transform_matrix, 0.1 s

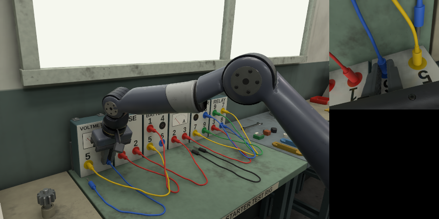R 632 388 49, 39 8 -92, -19 98 0, 13. Base. Camera -78 557 423, 85 -44 -28, -45 -89 3
matrix: -0.902 -0.189 0.388 0.632 -0.173 0.982 0.077 0.388 -0.396 0.003 -0.918 0.049; gripper: 0.013
base: 0.000 0.000 0.000

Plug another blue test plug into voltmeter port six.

matrix: -0.898 -0.188 0.398 0.630 -0.171 0.982 0.078 0.388 -0.405 0.002 -0.914 0.047; gripper: 0.000
